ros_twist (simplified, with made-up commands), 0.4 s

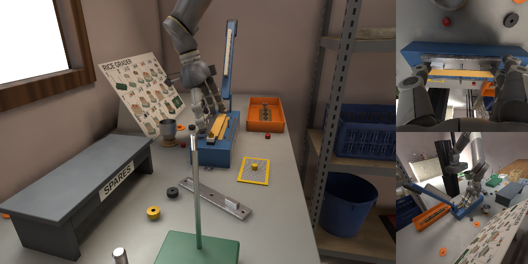R 539 -340 96, -26 4 -97, -14 -99 -1, 138, tips 0 -83 177, 30 97 176, 0 78 179, -30 95 176. Base. Camera 482 397 356, 11 -91 -39, -99 -11 -4

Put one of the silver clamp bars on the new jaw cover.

twist: {linear: {x: 0.001, y: 0.000, z: -0.006}, angular: {x: 0.00, y: 0.00, z: 0.00}}
gripper: {position: 0.137}
thumb: {thumb_x: 0.000, thumb_y: -0.034, thumb_z: -0.008}
index: {index_x: 0.000, index_y: 0.000, index_z: 0.000}
middle: {middle_x: 0.000, middle_y: 0.054, middle_z: -0.006}
ring: {ring_x: 0.000, ring_y: 0.000, ring_z: 0.000}
cmd_vel: {linear: {x: 0.000, y: 0.000}, angular: {z: 0.000}}
